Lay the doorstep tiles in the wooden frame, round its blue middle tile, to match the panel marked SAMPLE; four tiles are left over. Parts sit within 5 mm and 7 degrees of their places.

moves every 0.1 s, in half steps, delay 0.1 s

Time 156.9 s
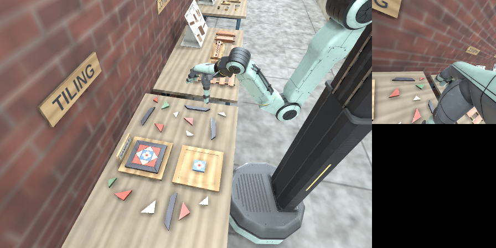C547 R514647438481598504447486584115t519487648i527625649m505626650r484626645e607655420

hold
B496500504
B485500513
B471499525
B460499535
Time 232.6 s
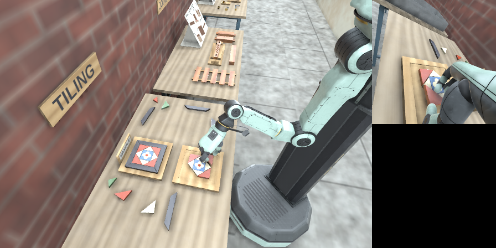C547 R531714394500600500422500438018t523530629i523580631m508554576r487552568e632685408

R500510500
R500510500
R500510500
R498506498
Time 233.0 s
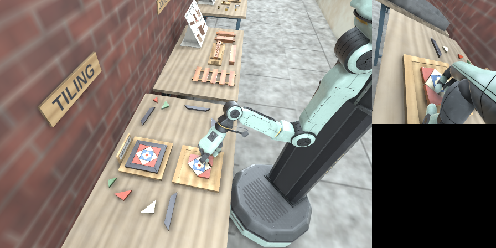C547 R531716394501600500422501437018t523530629i523580631m508554576r487552568e632685408

R496504498500500502500
R494502497
R496502498
R496500498
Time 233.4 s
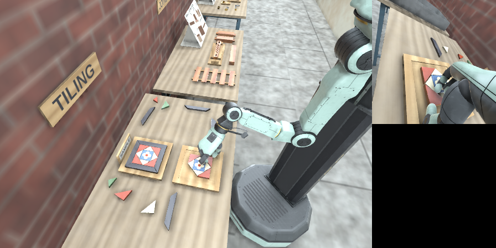C547 R530717393500600500422500437018t523530629i523580631m508554576r487552568e632685408

hold
R500500500
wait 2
Rt499508497i501491497
Rt500503499i501496499
Rt500499500i500501500
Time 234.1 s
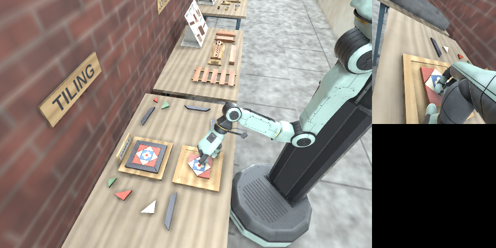C547 R530717393500600500422500437018t522530630i523580631m508554576r487552568e632685408

hold
Rt500499500
Rt500498500i499504500m500499502r500499502
Rt500496500i499505500
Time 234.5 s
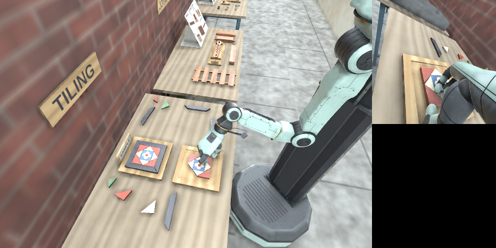C547 R530717393500600500422500437020t522529629i523581631m508554576r487552568e632685408

Rt500497500i499505500
Ri500504500
hold
hold
hold
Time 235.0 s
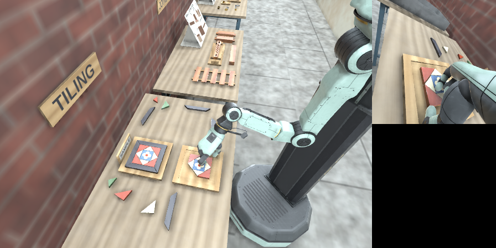C547 R530717393500600500422500437026t522526629i522587631m508553578r487551570e632685408

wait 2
R500498498
R498484498500498500500i500499500
R494468497500496504500t500499500i500501500m500500503r500499503
R479454490500490518500t500497499i500502499m500499507r500499506
R460446480501478534500t500498499m500499508r500499507
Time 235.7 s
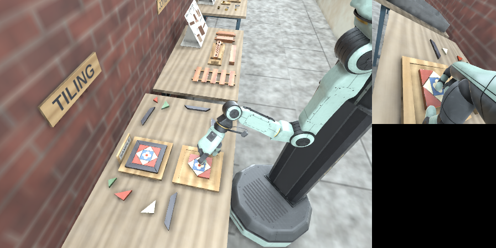C547 R529714393498600500423499436026t522526629i522587631m508553579r487550570e631685408

R442446471504468549500m500500507r500499506
R427452466507464557500m500500505r500499504
R413464460510460553500
R401478457514456545500
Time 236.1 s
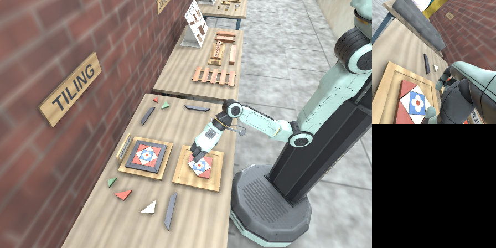C547 R515702387465594499443478420028t522524629i522589630m508553588r487549578e628685408

R399492457518458530500r500500501
R405504460519460510500
R415512465518464498500
R432516472515472489500
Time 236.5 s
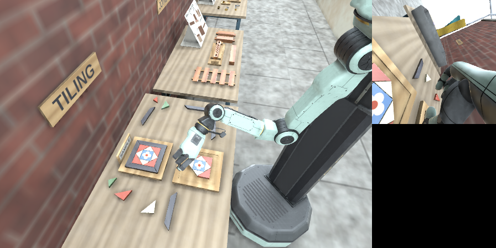C547 R493699377447584496477481405028t522524629i522589630m508552589r487548580e608681408

R444518477513476485500
R450520480511478483500
R451520482511480483500
R457518484509482485500
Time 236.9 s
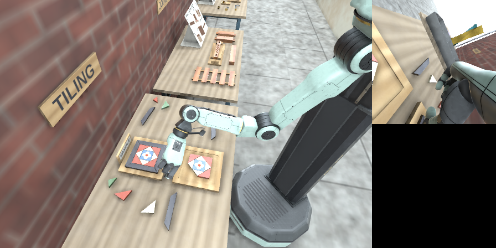C547 R479704371458591495497494400028t522524629i522589630m508552589r487548580e580667406

R467516485505486484500
R473516488505488486500
R473518490505488486500
R475520490505490488500
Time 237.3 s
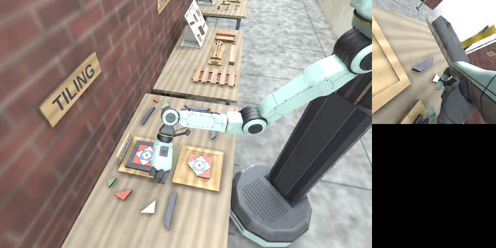C547 R472708369468595496507498400028t522524629i522589630m508552589r487548580e569658405

R479520492503492490500
R486516495503494492500
hold
R500500500
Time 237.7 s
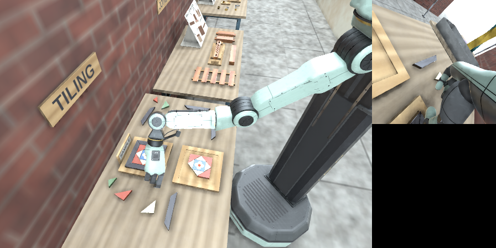C547 R468713367477597497514500401028t522524629i522589630m508552589r487548580e557645403

hold
hold
B503500500
B513500500
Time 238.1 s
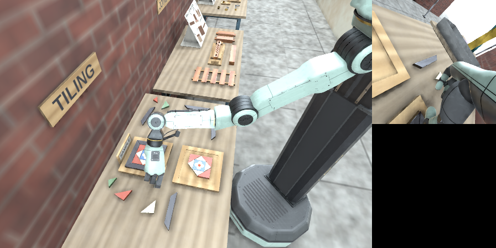C547 R468713367476597497514500401028t522524629i522589630m508552589r487548580e557645403

B527500500
B539500500
B546500500
B550500501
